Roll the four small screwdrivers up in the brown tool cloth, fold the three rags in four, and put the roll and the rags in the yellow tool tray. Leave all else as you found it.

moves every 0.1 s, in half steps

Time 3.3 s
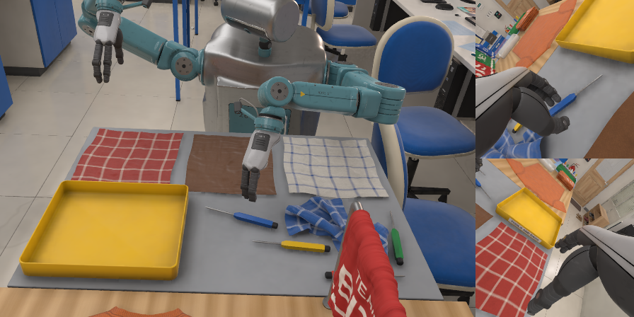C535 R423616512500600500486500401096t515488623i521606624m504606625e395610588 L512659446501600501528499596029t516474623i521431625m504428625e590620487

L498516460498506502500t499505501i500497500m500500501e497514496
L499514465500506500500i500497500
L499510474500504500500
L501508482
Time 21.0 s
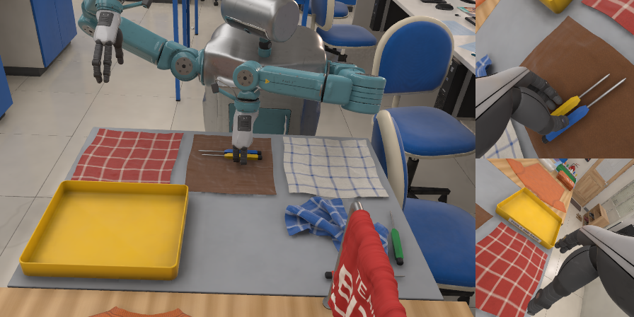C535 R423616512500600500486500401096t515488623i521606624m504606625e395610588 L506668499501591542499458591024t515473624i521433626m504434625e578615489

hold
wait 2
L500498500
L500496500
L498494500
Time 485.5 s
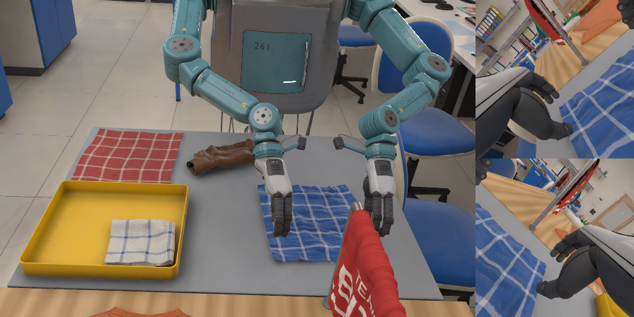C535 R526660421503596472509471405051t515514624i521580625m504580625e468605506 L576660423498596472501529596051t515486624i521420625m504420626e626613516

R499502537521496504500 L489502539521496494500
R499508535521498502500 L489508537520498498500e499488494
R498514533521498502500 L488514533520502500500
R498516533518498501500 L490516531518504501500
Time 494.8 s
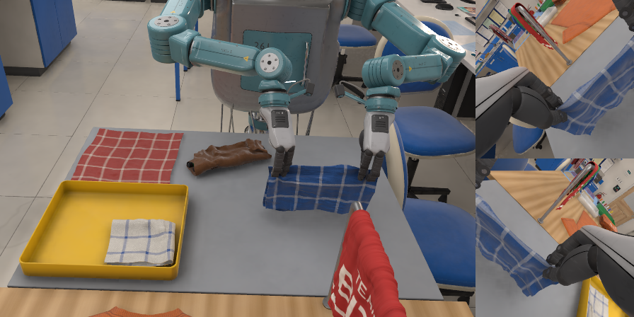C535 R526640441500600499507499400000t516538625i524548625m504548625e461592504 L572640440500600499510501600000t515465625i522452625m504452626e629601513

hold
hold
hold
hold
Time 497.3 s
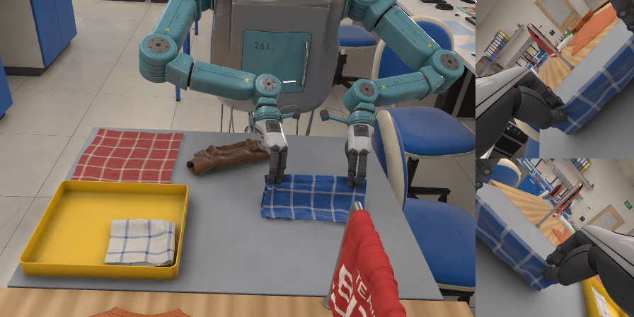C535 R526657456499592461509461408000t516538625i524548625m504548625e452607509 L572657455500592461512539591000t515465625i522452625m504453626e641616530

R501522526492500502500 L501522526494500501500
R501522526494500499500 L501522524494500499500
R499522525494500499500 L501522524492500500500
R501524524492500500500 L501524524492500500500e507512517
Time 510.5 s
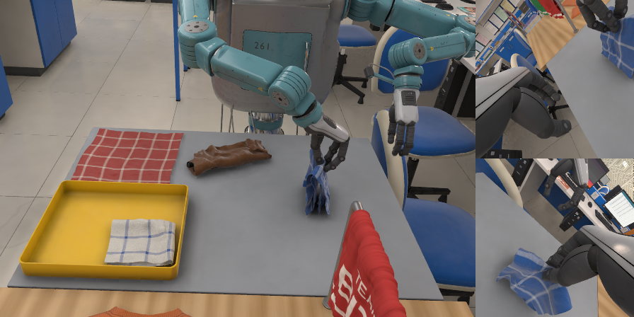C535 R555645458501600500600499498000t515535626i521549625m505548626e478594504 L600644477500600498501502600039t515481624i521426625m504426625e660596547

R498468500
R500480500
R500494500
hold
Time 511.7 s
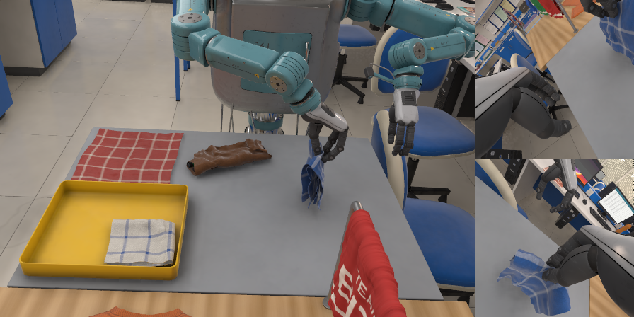C535 R553639457501600499600499493000t515535626i521549625m505548626e473589503 L600644477500600498501502600039t515481624i521426625m504426625e660596547

R473472487496524499500
R471474485494526499500
R466476484494528499500
R464480482494528499500
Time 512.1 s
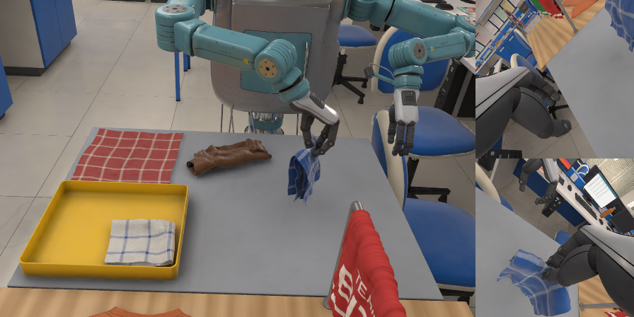C535 R547634454501600495597498475000t515535626i521549625m505548626e464585503 L600644477500600498501502600039t515481624i521426625m504426625e660596547

R461486479494528499500
R461490477494526499500
R459492475493526497500
R456494474493528497500e465482509
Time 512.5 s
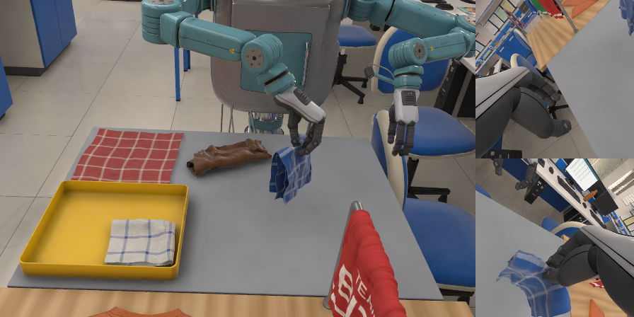C535 R538631449500600490590495456000t514535626i521549625m505548626e456581504 L600644477500600498501502600039t515481624i521426625m504426625e660596547

R452494473491528498500
R451494469491528496500
R451496467491528496500
R450496465491526496500
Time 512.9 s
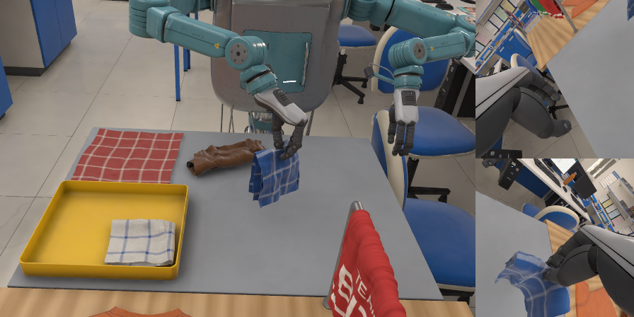C535 R527629442501599483577489437000t514535626i521549625m505548626e449579506 L600644477500600498501502600039t515481624i521426625m504426625e660596547

R448496465491526496500
R448496463491526496500
R448496461489526494500
R447498459489526494500e479504508
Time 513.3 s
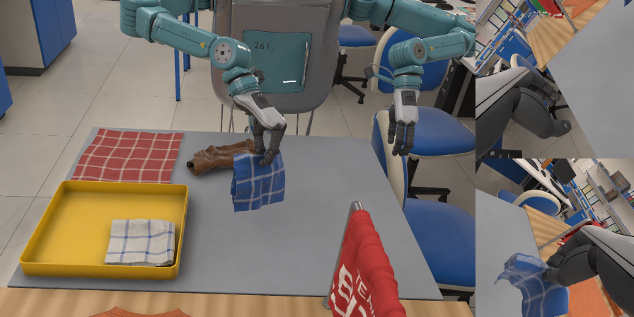C535 R516628433501597476563481424000t514535626i521549625m505548626e443580508 L600644477500600498501502600039t515481624i521426625m504426625e660596547

R449498459489526494500e483504507
R449498459489526494500e489508504
R449500457489526494500
R451502456489524494500
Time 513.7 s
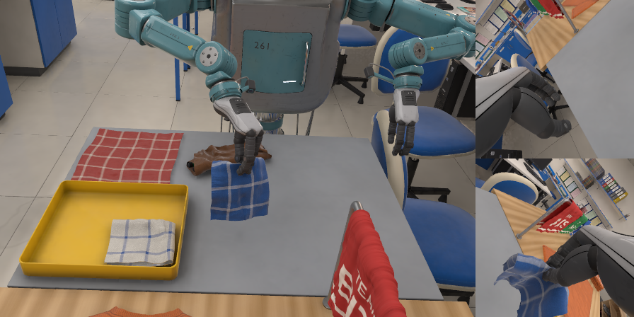C535 R505628424500595468546472416000t514535626i521549625m505548626e440582509 L600644477500600498501502600039t515481624i521426625m504426625e660596547

R452502454489524494500
R452500450488524492500
R451502448486522490500
R451502446484522491500
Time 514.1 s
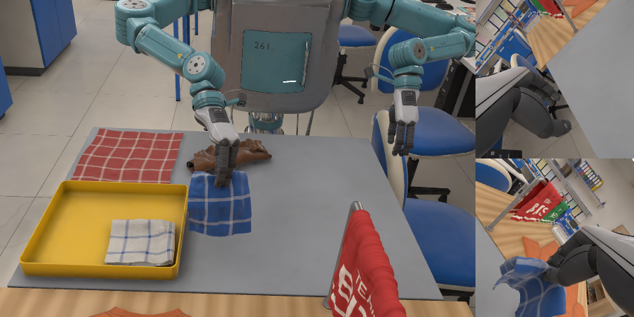C535 R494628413500592460529462412000t514535626i521549625m505548626e440586509 L600644477500600498501502600039t515481624i521426625m504426625e660596547

R453502444484522491500
R452502442486522489500
R455502444486520489500
R459502447486518490500e531516490
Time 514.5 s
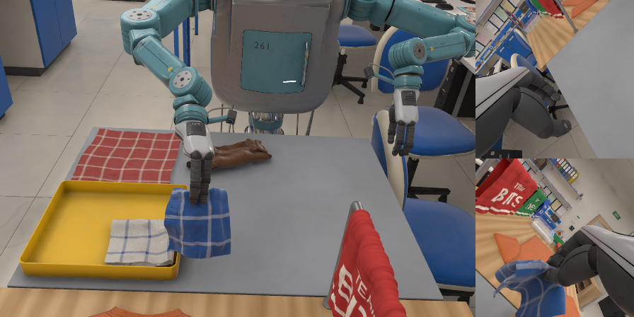C535 R485628402500588452514453413000t514535626i521549625m505548626e444591508 L600644477500600498501502600039t515481624i521426625m504426625e660596547

R465502454486516492500e531514490
R472500463489514494500e531512492
R481502473491510496500
R486502482493506497500
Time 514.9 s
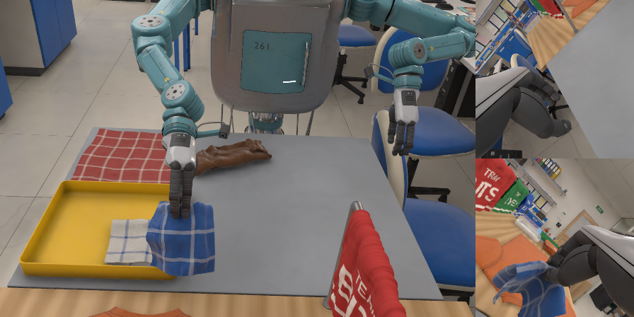C535 R478628392499583444501444417000t514535625i521549625m505548626e451594506 L600644477500600498501502600039t515481624i521426625m504426625e660596547

R492502489
hold
hold
hold
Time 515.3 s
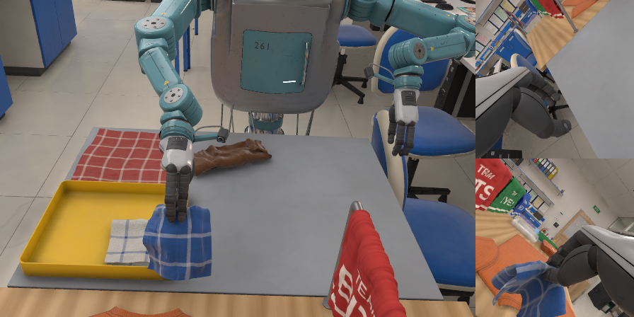C535 R477629391499582443499443418000t514535625i521549625m505548626e452594506 L600644477500600498501502600039t515481624i521426625m504426625e660596547

hold
hold
B500497500
B499488500
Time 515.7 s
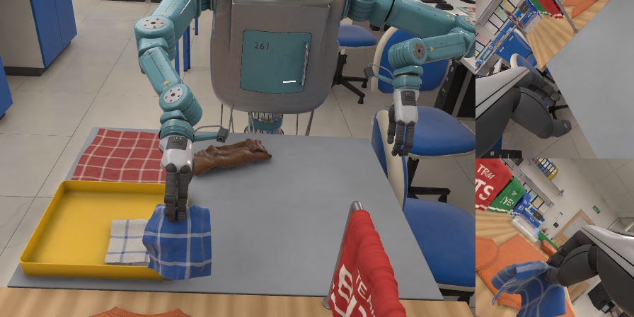C535 R477629391499582443500443418000t514535625i521549625m505548626e452594506 L600644477500600498501502600039t515481624i521426625m504426625e660596547

B499475500
R494500501 B499461500
B500451500
B500444501
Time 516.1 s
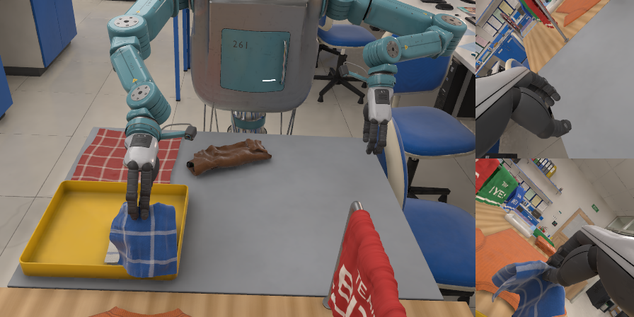C535 R461629391499582443499443418000t514535625i521549625m505548626e437594506 L585644478500600498501502600039t515481624i521426625m504426625e644596548

B499440501
B499438500
B499441500
B499446500
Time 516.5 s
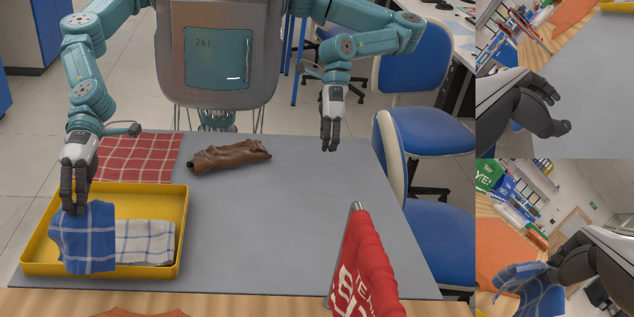C535 R431629392499582443499443418000t514535625i521549625m505548626e410594507 L555644479500600498501502600039t515481624i521426625m504426625e617596549

B499454500
B499464501
B500476501
B500490500
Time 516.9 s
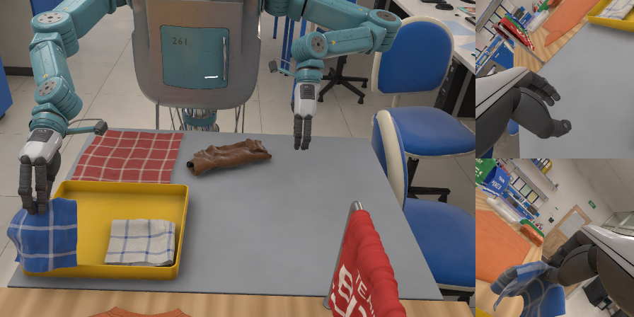C535 R417629392499582443500443418000t514535625i521549625m505548626e393594507 L540643480500600498501502600039t515481624i521426625m504426625e601596550

hold
R504498501500502500500
L500500500
hold
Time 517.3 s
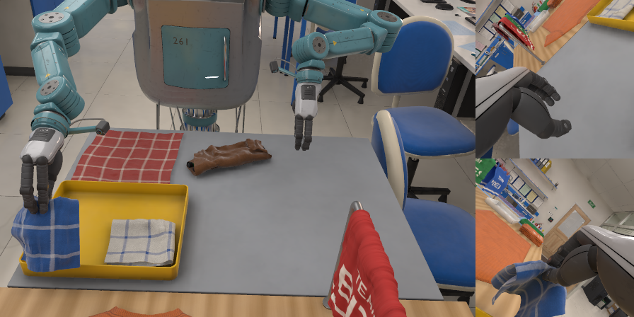C535 R418628393499582443499443418000t514535625i521549625m505548626e393594507 L541644480500600498501502600039t515481624i521426625m504426625e601596549

hold
hold
hold
hold
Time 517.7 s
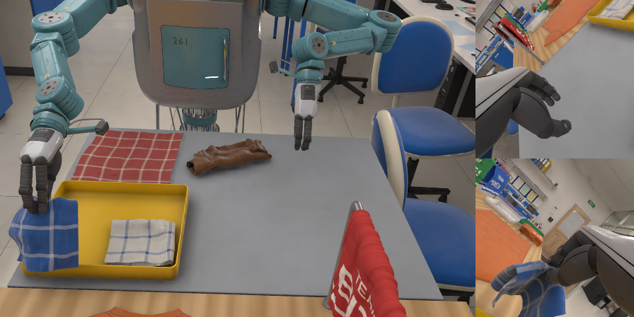C535 R418629393499582443499443418000t514535625i521549625m505548626e393594507 L541644480500600498501502600039t515481624i521426625m504426625e601596549

hold
hold
hold
hold
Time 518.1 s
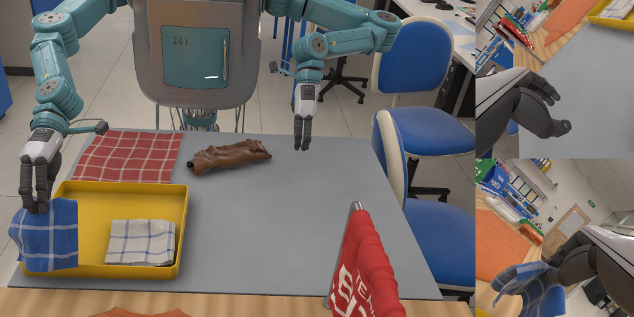C535 R418629393499582443499443418000t514535625i521549625m505548626e393594507 L541644480500600498501502600039t515481624i521426625m504426625e600596549

hold
hold
hold
R500506500
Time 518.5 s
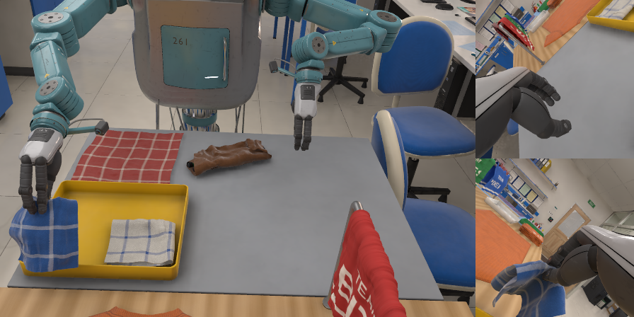C535 R418629393499582443499443418000t514535625i521549625m505548626e393594507 L541644480500600498501502600039t515481624i521426625m504426625e600596549

R500514500
R500522500
R500528500
R500530502
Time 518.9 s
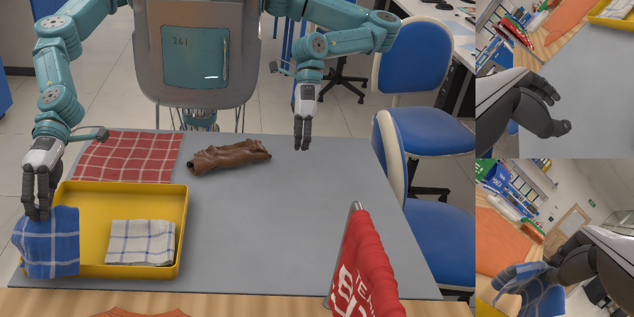C535 R418634393499582443499443418000t514535625i521549625m505548626e394597508 L541644480500600498501502600039t515481624i521426625m504426625e600596549

R501530504
R502530512
R502528520
R499526527
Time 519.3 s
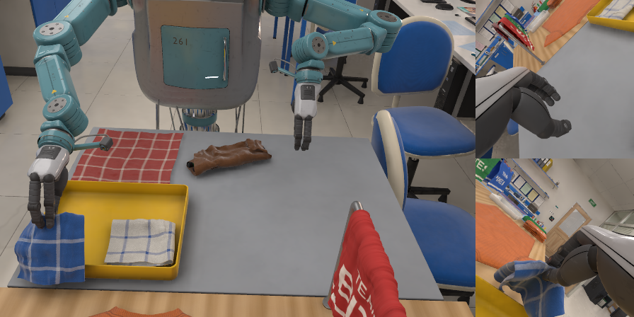C535 R418640396499582443499443418000t514535625i521549625m505548626e392601509 L541644480500600498501502600039t515481624i521426625m504426625e600596549

R499524527
R499524527
R501524526
R499524527
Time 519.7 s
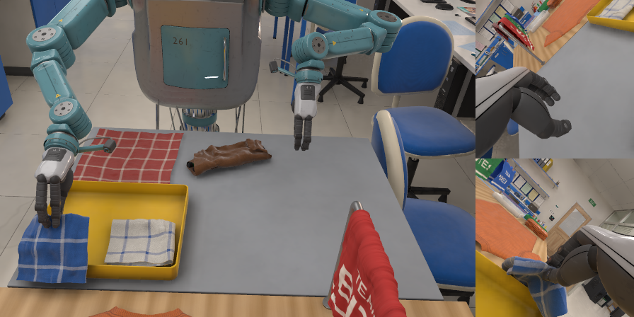C535 R418645402499582443499443418000t514535625i521549625m505548626e386605512 L541644480500600498501502600039t515481624i521426625m504426625e600596549

R501522526
R501522526
R501522528e480510512
R499522527
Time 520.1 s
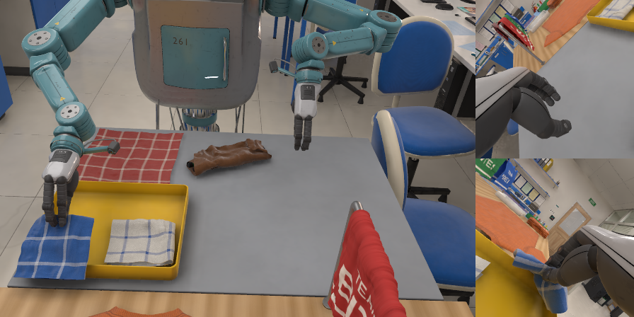C535 R418649407499582443499443418000t514535625i521549625m505548626e382609515 L541644480500600498501502600039t515481624i521426625m504426625e600596549

R499522527
R501524528
R501522526
R501524526
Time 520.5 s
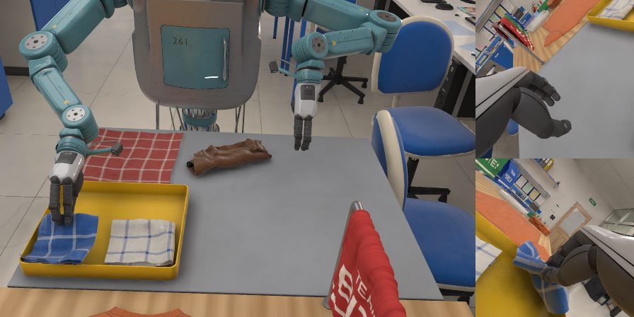C535 R418654413499582443499443418000t514535625i521549625m505548626e378612519 L541644480500600498501502600039t515481624i521426625m504426625e600596549

R501522526
R501524526
R501524524
R501524524
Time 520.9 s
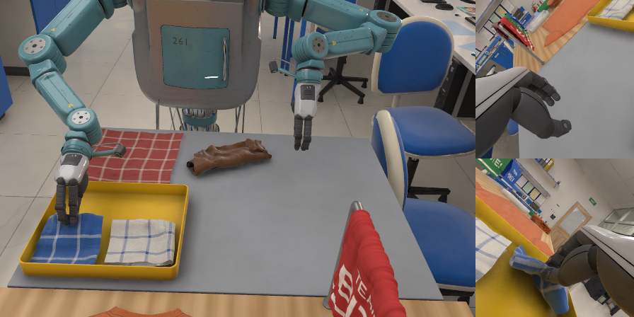C535 R418659419499582443499443418000t514535625i521549625m505548626e376615522 L541644480500600498501502600039t515481624i521426625m504426625e600596549

R501524524
R501522524e490508510
R500522522
R501518516
